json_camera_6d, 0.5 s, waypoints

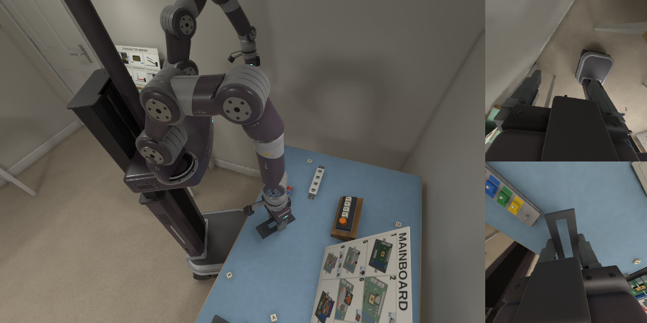R 117 204 783, 14 66 74, 47 61 -64, 45. L 48 -406 1157, 13 66 74, 5 74 -67, 94. Base. Camera 805, -13 -66 -74
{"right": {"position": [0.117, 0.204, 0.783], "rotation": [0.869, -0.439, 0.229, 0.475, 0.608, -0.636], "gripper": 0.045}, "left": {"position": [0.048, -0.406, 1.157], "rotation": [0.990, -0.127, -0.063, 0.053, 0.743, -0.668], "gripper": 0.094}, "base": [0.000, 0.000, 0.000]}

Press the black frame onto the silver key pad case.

{"right": {"position": [0.146, 0.122, 0.852], "rotation": [0.533, -0.683, 0.499, 0.834, 0.324, -0.447], "gripper": 0.035}, "left": {"position": [0.048, -0.406, 1.158], "rotation": [0.990, -0.128, -0.064, 0.053, 0.742, -0.668], "gripper": 0.094}, "base": [0.000, 0.000, 0.000]}
